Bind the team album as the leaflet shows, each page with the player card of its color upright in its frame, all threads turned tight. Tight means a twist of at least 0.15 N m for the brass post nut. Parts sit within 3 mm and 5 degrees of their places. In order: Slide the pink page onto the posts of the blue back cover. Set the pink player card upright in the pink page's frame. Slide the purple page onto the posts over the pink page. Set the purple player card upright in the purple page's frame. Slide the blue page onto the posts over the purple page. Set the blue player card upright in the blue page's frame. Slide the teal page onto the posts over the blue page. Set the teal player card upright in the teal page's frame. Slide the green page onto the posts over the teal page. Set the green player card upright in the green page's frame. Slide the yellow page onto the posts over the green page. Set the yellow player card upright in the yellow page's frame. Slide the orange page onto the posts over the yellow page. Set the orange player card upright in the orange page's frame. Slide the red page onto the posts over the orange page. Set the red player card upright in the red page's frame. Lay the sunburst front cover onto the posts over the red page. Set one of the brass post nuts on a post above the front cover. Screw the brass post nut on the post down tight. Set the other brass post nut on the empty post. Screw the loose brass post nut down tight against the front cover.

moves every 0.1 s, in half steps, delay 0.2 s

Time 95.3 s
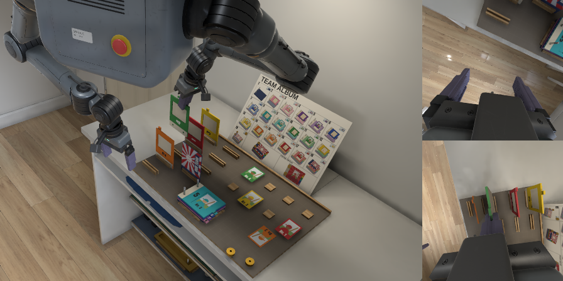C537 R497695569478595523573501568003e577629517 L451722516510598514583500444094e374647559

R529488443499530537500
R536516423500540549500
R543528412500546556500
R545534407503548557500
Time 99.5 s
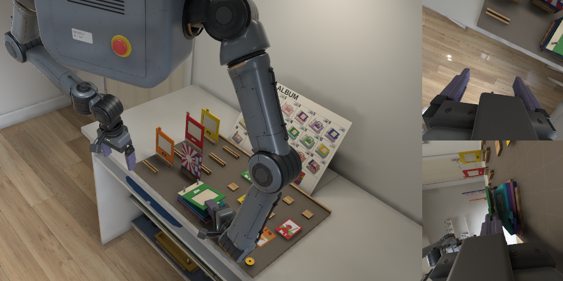C537 R523746498458519589513598486003e553650435 L451722516510598514583500444094e374647559

hold
hold
hold
hold
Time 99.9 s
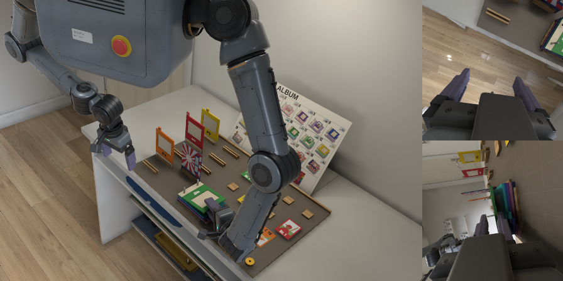C537 R523746498458519589514598485022e553650435 L451722516510598514583500444094e374647559

R506500489
R512500476
R517494466
R517484466
R513460480e539466480
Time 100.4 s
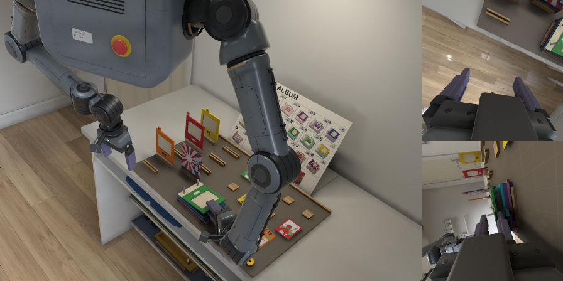C537 R525745494458519589514598485022e553649434 L451722516510598514583500444094e374647559

R510438498497500497500e576446485
R515452522488498492500
R526482544477496485540
R539508571463494478540
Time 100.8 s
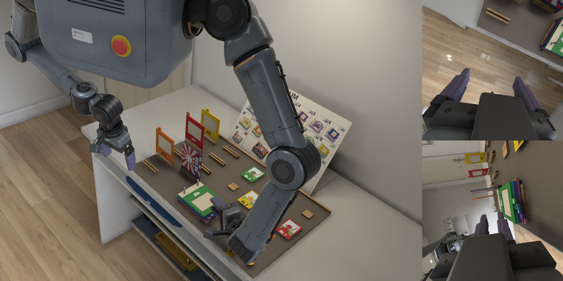C537 R529736493458525587517597481022e567639431 L451722516510598514583500444094e374647559

R549522586452490472540
R557526596448488467540
R560526597446488466540
R562524596443488464533
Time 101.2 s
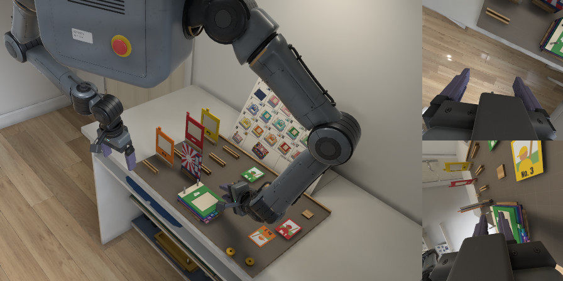C537 R539739511462559571537580453039e586627442 L451722516510598514583500444094e374647559

R565524595443488464500
R567522594443490464500
R566520592443490464500e493542625
R560516588448490467500e480544639
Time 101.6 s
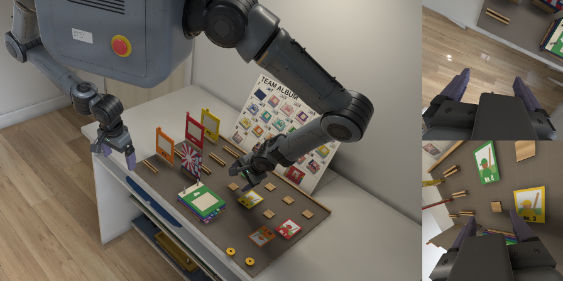C537 R553744532478591536559542431072e592627459 L451722516510598514583500444094e374647559

R553512574457492472500
R534508549467496481500
R518506529479498489500
R507504512489500494500
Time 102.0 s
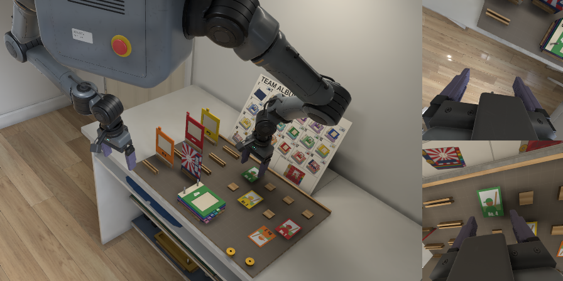C537 R564746548497600505569505428072e587635486 L451722516510598515583500444094e374647559

hold
hold
hold
R498502501
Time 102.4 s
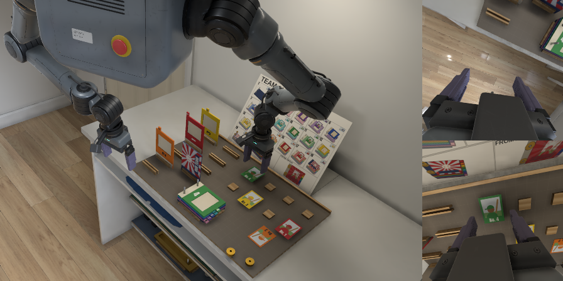C537 R565747550500600500569500428072e585636490 L451722516510598514583500444094e374647559

hold
R500504500
R500508500
R497516499
R498526501
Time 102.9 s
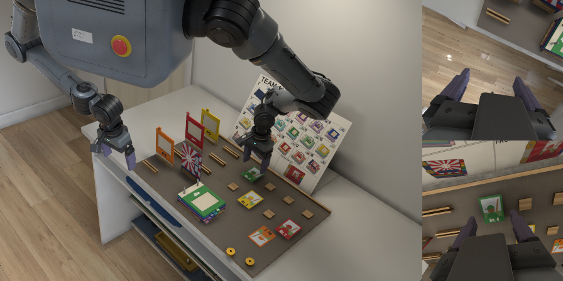C537 R565748550500600500569500427072e584636491 L451722516510598514583500444094e374647559

R500532500
R499534503
R501528502502500499500
R500518500
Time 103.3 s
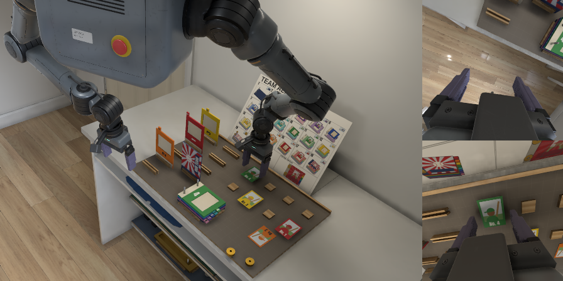C537 R565753550500600500569500427072e581639492 L451722516510598514583500444094e374647559

R499510498
R500504500
hold
R500500500500500500460
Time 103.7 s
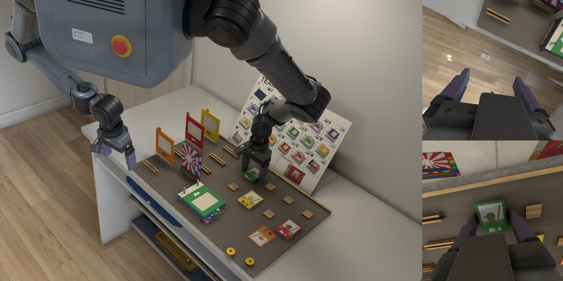C537 R565757550500600500569500428072e580640493 L451722516510598514583500444094e374647559

R500500500500500500460
R500500500500500500460
hold
R500500500500500500460
R500500500500500500490
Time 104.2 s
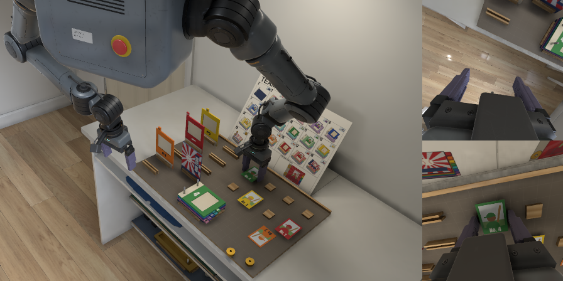C537 R565757550500600500569500428055e580640493 L451722516510598514583500444094e374647559

R500500500500500500490
R500500500500500500490
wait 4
R500476500
R499452498
R494438491e531472481
R479438480
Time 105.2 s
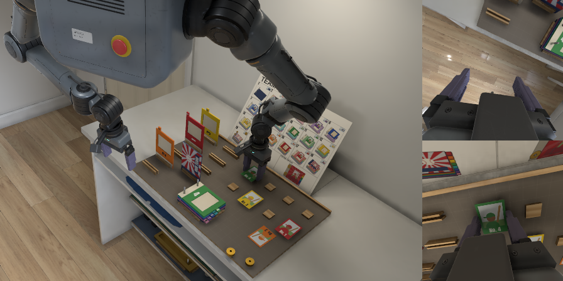C537 R565754550500600501569500428055e582638491 L451722516510598514583500444094e374647559

R459456460
R440478440
R422486421
R412486412
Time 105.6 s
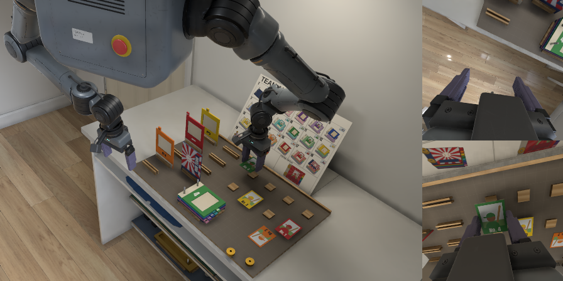C537 R558742543500600501569500428055e587635483 L451722516510598514583500444094e374647559

R410486409e499504460
R409486411e498504467
R415484415
R422488423
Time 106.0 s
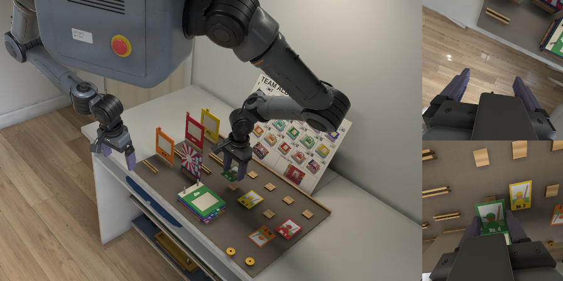C537 R539739524500600500569500427055e587636474 L451722516510598514583500444094e374647559

R443498443
R462508463
R480522482
R493532494
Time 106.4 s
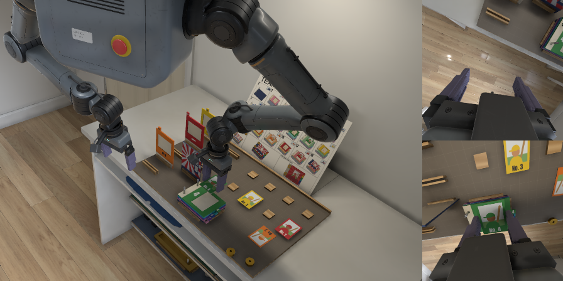C537 R524738509500600500569500427055e585638468 L451722516510598514583500444094e374647559

R501522502
hold
R502502499
hold
